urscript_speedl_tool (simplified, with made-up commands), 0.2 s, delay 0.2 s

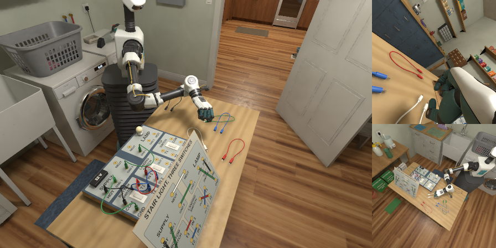R 121 721 810, 1 89 -47, 61 -37 -69, 9, tips 17 30 107, 18 64 108, 6 43 74, -10 40 66, -21 39 59. Base. Camera 830, 2 67 74, 100 -3 0

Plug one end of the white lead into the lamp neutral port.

speedl(in_tool([-0.060, 0.107, 0.055, 0.05, 0.18, 1.03]), a=5)
rq_move(230)
set_thumb([0.000, 0.000, 0.000])
set_index([0.000, 0.000, 0.000])
set_middle([0.000, 0.000, 0.000])
set_ring([0.000, 0.000, 0.000])
set_little([0.000, 0.000, 0.000])
set_base([0.000, 0.000, 0.00])
